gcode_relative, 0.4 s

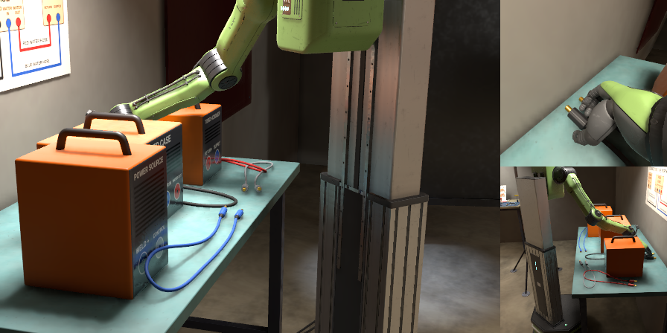R 390 -622 36, 56 -11 -82, -35 -93 -12, 39, tips 15 19 124, 24 75 125, 8 69 124, -10 40 66. Base. Camera 957 1253 588, -49 -83 -27, -86 50 1

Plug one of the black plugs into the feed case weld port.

G91 G1 X0.4 Y0.1 Z1.7 A0.0 B0.0 C0.0 S44.1
M100 (middle) -0.5 3.5 1.0
